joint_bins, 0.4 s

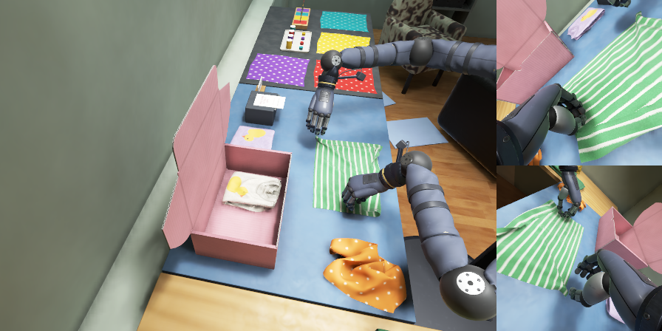R joints 70 43 -71 68 108 -73 -67, 601 -225 874, 0 0 -100, 9 100 0, 29, tips 15 24 124, 21 69 125, 4 69 125, -12 69 121, -28 71 109. L joints 61 28 -85 114 30 -87 80, 477 32 819, -5 0 -100, -100 7 5, 1, tips 16 -40 123, 21 -55 124, 4 -57 124, -12 -59 122, -27 -61 109. Torso joints 657. Base. Camera 688 649 1588, 14 -66 -73, -98 -19 -1

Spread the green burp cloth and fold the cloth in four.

128 128 128 128 128 128 128 79 128 128 128 128 128 128 128 128 128 128 128 128 128 128 128 127 128 128 128 127 129 128 21 128 128 128 128 128 128 128 128 128 128 128 128 128 128 128 128 128 128 128
